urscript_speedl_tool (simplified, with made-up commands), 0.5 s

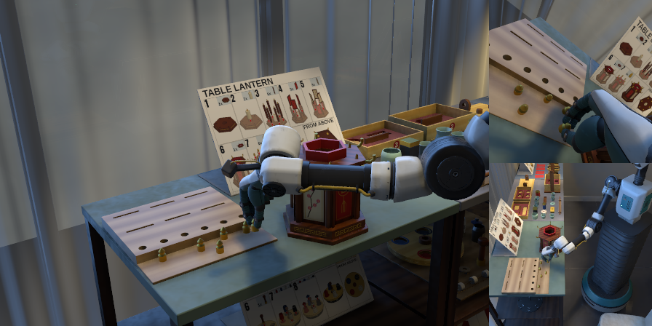R -5 552 1095, 1 100 0, -41 0 91, 6, tips 15 36 124, 23 57 125, 6 56 125, -10 40 60, -21 40 54. Base. Camera 611, -2 36 93, 100 5 0

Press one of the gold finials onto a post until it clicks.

speedl(in_tool([-0.016, 0.015, -0.041, 0.00, 0.00, -0.02]), a=5)
rq_move(255)
set_thumb([0.000, 0.000, 0.000])
set_index([0.000, 0.000, 0.000])
set_middle([0.000, -0.003, -0.001])
set_ring([0.000, 0.005, -0.004])
set_little([-0.001, 0.002, -0.004])
set_base([0.000, 0.000, 0.000])
